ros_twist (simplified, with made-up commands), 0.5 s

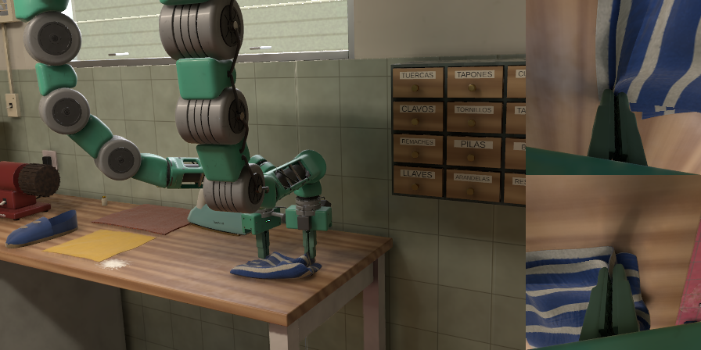R 449 -136 20, 1 0 -100, 28 -96 0, 3. L 435 10 -2, 1 -1 -100, -100 3 -1, 3. Base. Camera -844 -1057 579, 76 62 -20, 63 -78 -5

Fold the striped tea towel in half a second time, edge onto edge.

right_twist: {linear: {x: 0.000, y: 0.000, z: 0.000}, angular: {x: 0.00, y: 0.00, z: 0.00}}
right_gripper: {position: 0.000}
left_twist: {linear: {x: 0.000, y: 0.019, z: 0.010}, angular: {x: 0.00, y: 0.00, z: 0.00}}
left_gripper: {position: 0.000}
cmd_vel: {linear: {x: 0.000, y: 0.000}, angular: {z: 0.000}}
